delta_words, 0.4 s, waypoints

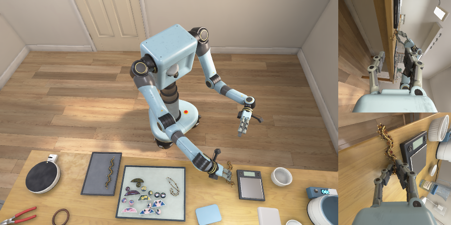R 249 1069 293, 66 75 -10, 69 -65 -31, 7. L 366 1060 544, -41 10 -91, -4 -100 -9, 50. Camera 1840, -5 83 56, 100 6 0

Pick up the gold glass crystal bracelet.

R down 5 away 2 tipaway 0 close 7 L right 0
